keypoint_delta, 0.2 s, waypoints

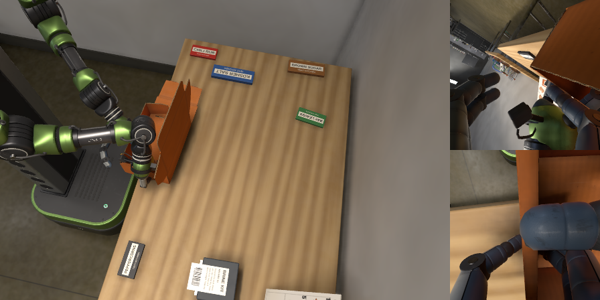R -232 1177 445, 2 100 3, 22 -4 97, 3, tips 0 -8 142, 12 13 145, -12 12 146. L -312 1091 461, 9 34 -94, 87 43 24, 63, tips 0 39 145, 12 -41 147, -12 -41 146. Base. Camera 1200, 2 91 42, 100 -2 0

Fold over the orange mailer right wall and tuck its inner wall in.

R500504499502500508500500499t500522488i500481491m500477488 L502498499522522510470486494t500532497i500500500m500500500 B500500500
